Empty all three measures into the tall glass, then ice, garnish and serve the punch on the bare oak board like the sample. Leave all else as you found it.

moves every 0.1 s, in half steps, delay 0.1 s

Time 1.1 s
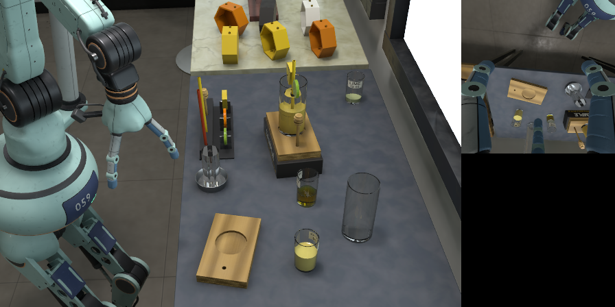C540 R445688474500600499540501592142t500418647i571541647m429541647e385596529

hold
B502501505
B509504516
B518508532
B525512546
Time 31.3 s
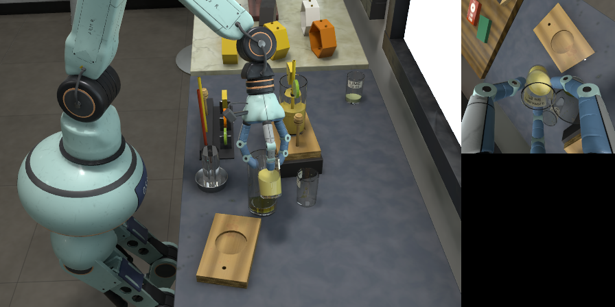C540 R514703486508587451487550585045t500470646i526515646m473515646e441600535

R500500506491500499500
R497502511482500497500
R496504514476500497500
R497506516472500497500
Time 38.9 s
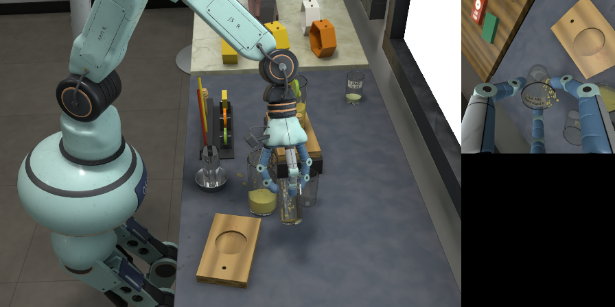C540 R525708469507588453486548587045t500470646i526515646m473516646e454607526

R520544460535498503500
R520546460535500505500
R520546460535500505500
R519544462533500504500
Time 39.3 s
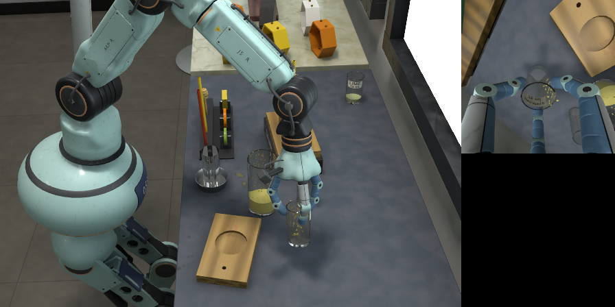C540 R530718461503597478484522596045t500470646i526515646m473515646e464616514

R513542470526500502500
R508538480518500503500
R504530488511500501500
R503526495
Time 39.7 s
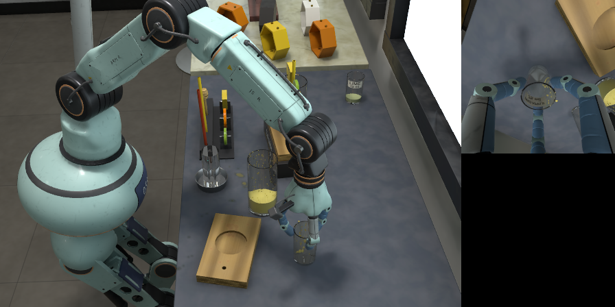C540 R533728455500600498484502599045t500470646i526515646m473515646e471627502

R500518500
R500510500t500509497i489493496m512494496
R500504500t500503499i496498499m504498499
Rt500499500i501501500m499500500
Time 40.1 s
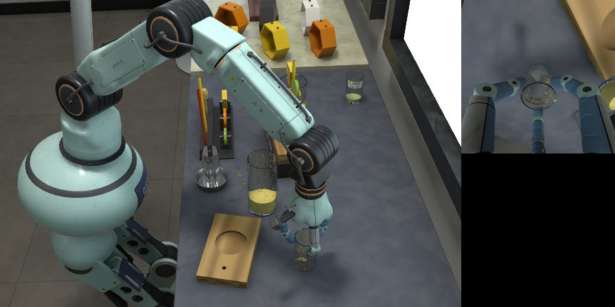C540 R533732454501600500484500599045t500470646i527515646m473516646e473630500

Rt500497500i503502500m497501500
Rt500495500i504502500m496502500
Rt500493500i505503500m495503500
Rt500495500
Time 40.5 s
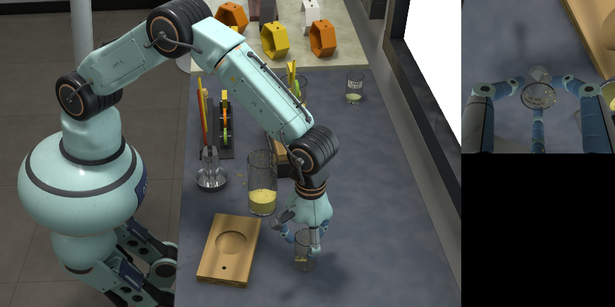C540 R533732454501600500484500599051t500467646i529517646m470517646e473630500

Rm498501500
hold
hold
R500490500
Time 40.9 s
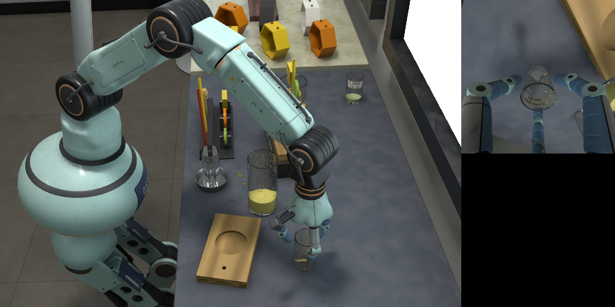C540 R533732454501600500484500599060t500462646i533519646m467519646e473630500

R500478500t500494500i505503500m495503500
R501462504
R505450509t500494500i505503500m495503500
R514448525
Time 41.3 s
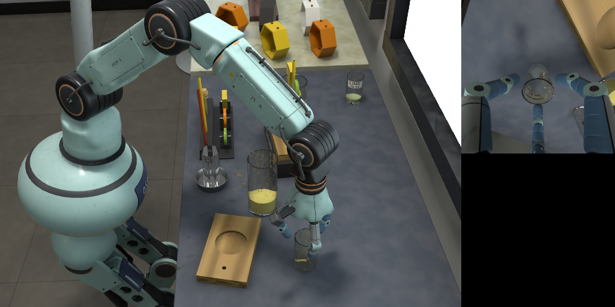C540 R533727454501600500484500599067t500458646i536521646m464521646e471628501

R523458545
R533474567
R539488582501500502500
R546496590
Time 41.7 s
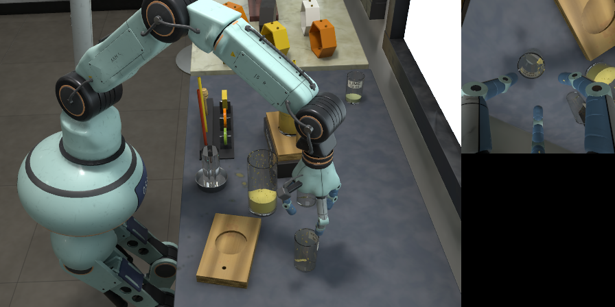C540 R538718464501600500484501599073t500455646i539522646m462522646e471624507

R547500592
R546502594
R546500594
R548500594
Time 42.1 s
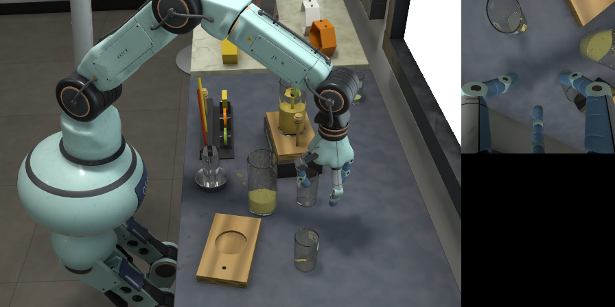C540 R548718484500600499484501599073t500455646i539522646m462522646e475624516

R548500594
R546502594
R545502593
R545500593
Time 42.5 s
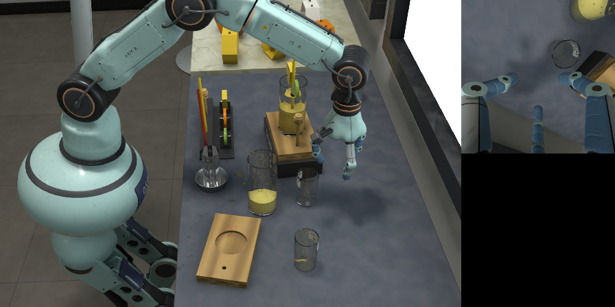C540 R558718505500600500484500599073t500455646i539522646m462522646e480627524

R545500593
R542502596502502499500
R536500596504504499500
R528500598508508498500
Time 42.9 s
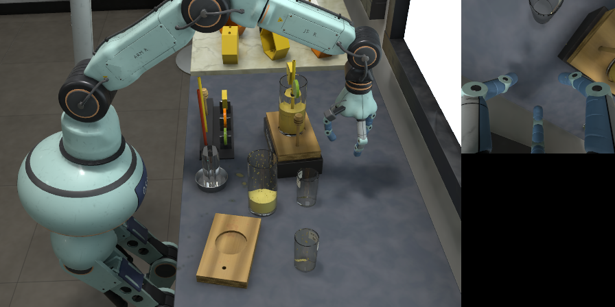C540 R568718526500600500485500599073t500455646i539522646m462522646e485633533

R522502600509510495500
R518500601511512494500
R517500602511512494500
R514500601511512496500
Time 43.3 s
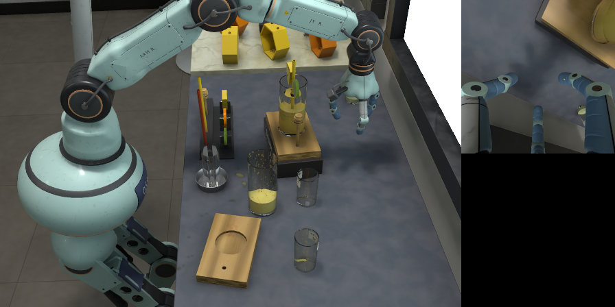C540 R573718548503600506492495600073t500455646i539522646m462522646e488636541

R514502601511512496500
R517500602511512494500
R517500602511512494500
R517502602511514496500
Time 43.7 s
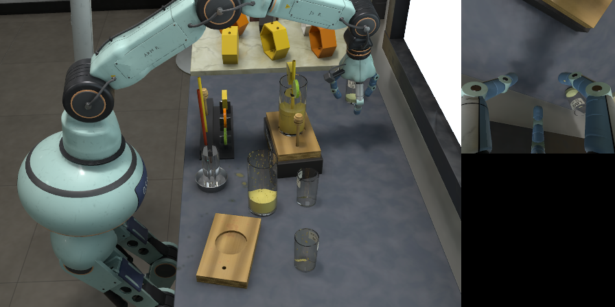C540 R577718571507599513501487599073t500455646i539522646m462522646e489639549

R517502602511514496500
R516502600511512494500
R516500600511512494500
R513500591509512495500
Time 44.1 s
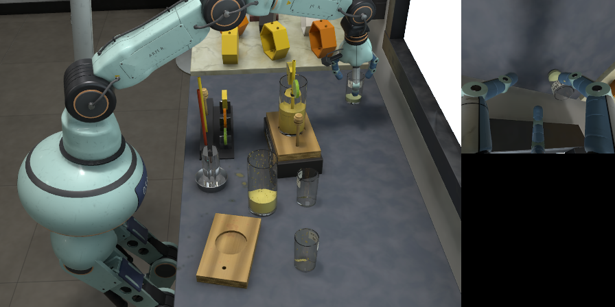C540 R580718593512597520510479597073t500455646i539522646m462522646e491645558

R511502578510510497500
R510500556508506498500
R507500534505504496500
R503500516
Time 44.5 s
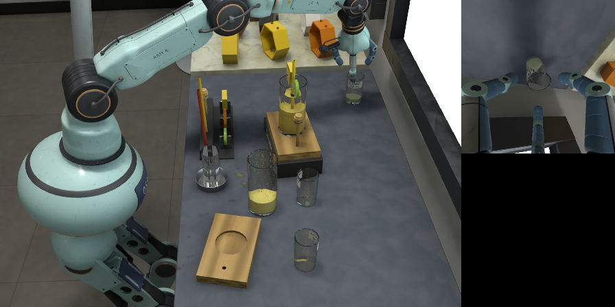C540 R583718610516596525517473595073t500455646i539522646m462522646e492653566

hold
hold
hold
hold
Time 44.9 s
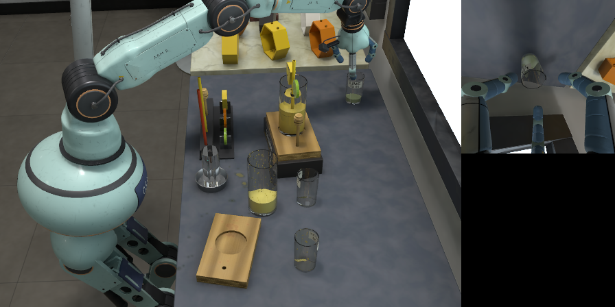C540 R584718613517595526517472594073t500455646i539522646m462522646e492653566

hold
hold
R502500499
hold
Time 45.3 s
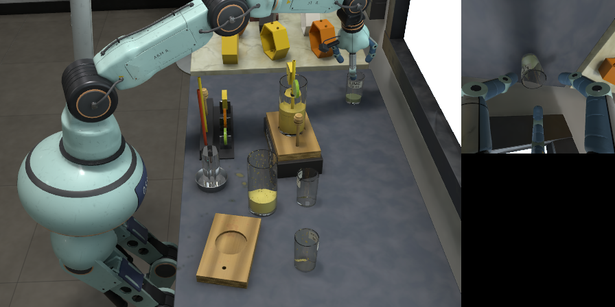C540 R584718612517595526517471594073t500455646i539522646m462522646e492653566

hold
hold
R503502501
R507508502
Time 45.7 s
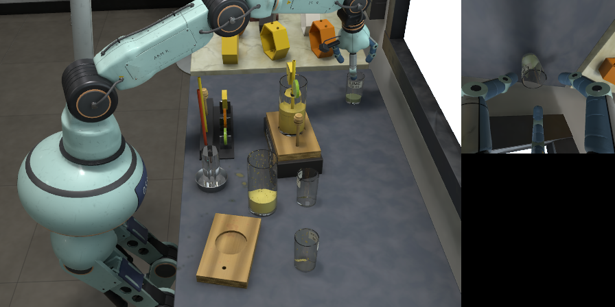C540 R584718612517595526517471594073t500455646i539522646m462522646e492653566

R509518501
R507530502
R505536503
R503542501t500506500i495497500m505497500
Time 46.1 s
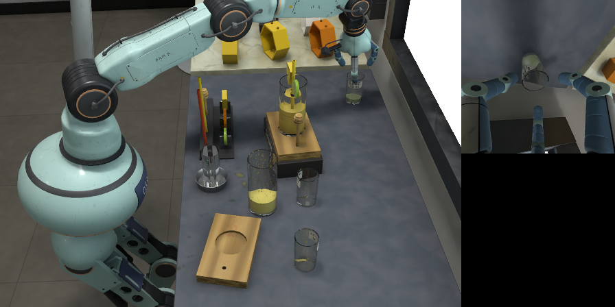C540 R585722613517595526517472594073t500455646i539522646m462522646e494657567

R502540499t500512500i490494500m510494500
R502534499i490494500m510494500
R499526498m506496500
R498516501t500507498i490494497m510495497
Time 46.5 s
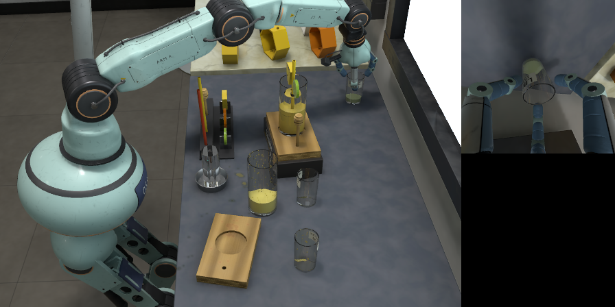C540 R586730613517595526517471594055t500465646i531518647m469518646e495660567

R498506501t500517494i478487491m522488491
R500502500t500526489i468482482m533481482
Rt500526489i468482482m532482482
Rt500525490i469483483m530483484
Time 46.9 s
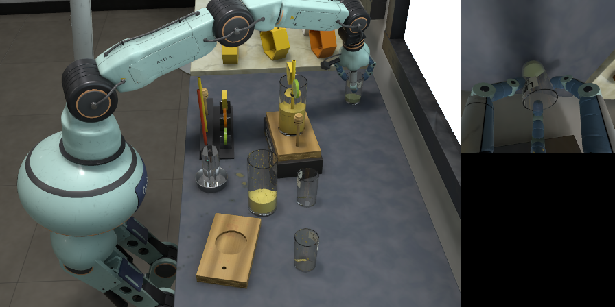C540 R586732613517595526517472594045t500469645i527515645m474515645e495661567

Rt500523490i471483484m528484485
Rt500522491i472484485m527484486
Rt500521492i473484486m526485487
Ri474484487
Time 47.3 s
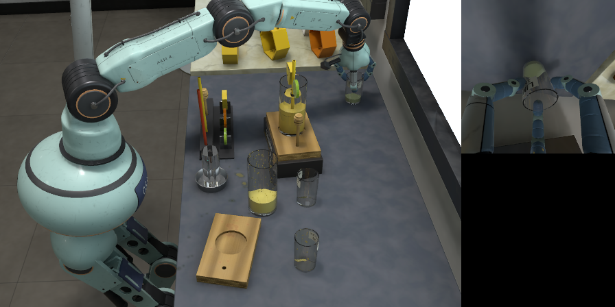C540 R586732613517595525517472594045t500470645i526516645m474515645e495661567

R501502502t500520492m525486487
Ri475485487m525486488
hold
Rm524486488
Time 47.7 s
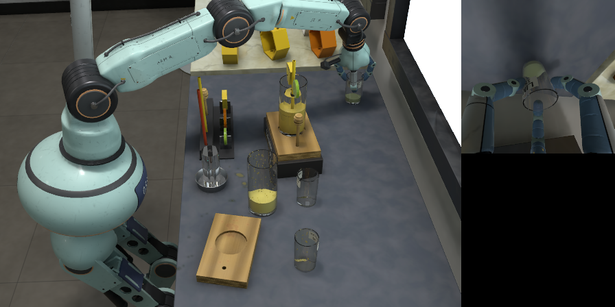C540 R586732613517595525517472594045t500470645i527515645m474515645e495661567

hold
hold
R501494502
R500486500
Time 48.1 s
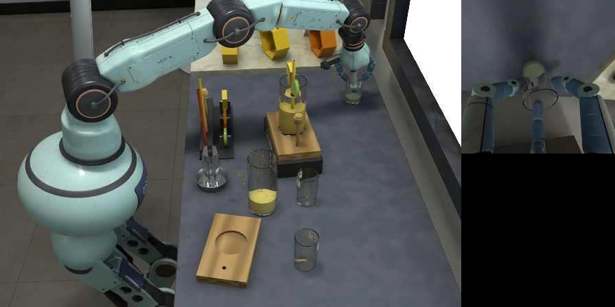C540 R586732613517595525517472594045t500470645i527515645m474515645e495661567

R499472492500500500500
R497462478498498501500
R493458458494496500500
R488458439492494501500
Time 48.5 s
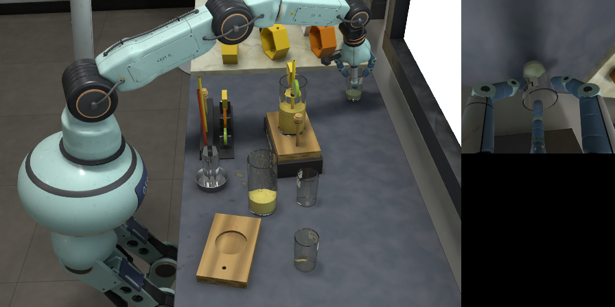C540 R585727611517595525517472595045t500470645i527515645m474515645e494658566

R486462418489492499500
R483468404487492500500
R482470401485492501500
R482472401485492501500
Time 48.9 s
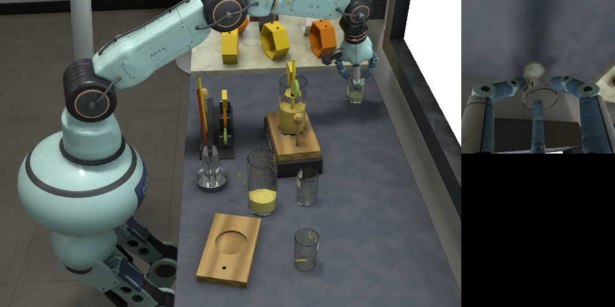C540 R582719594516597518512480597045t500470645i527515645m474515645e491645559

R482472399485490501500
R482470401485490501500
R482470401485492499500
R480472401485492499500
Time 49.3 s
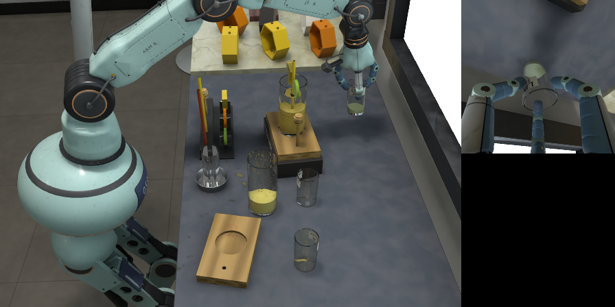C540 R578713571515598509505490599045t500470645i527515645m474515645e486635551

R480472401485492501500
R482472399485492501500t500519493i476484488
R478474402485490501500
R473478404485490501500
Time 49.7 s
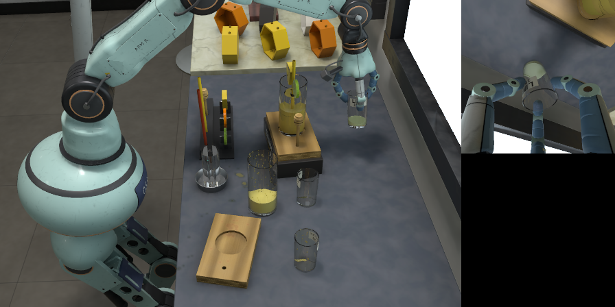C540 R574707549516599500499501600045t500469645i527515645m474515645e481627543

R467484406485492501500
R459490406484492501500t500520492i476486488m523487489
R454496410484492503500
R449498409486492502500
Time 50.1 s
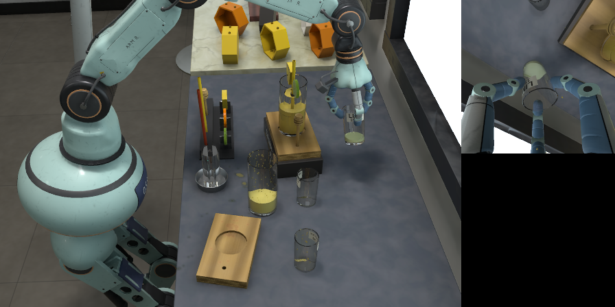C540 R567704528516598490492512599045t500469646i527515645m474515645e474620537

R446498412488492502500
R440498419488494502500
R433498429490496501500
R425498438494496502500
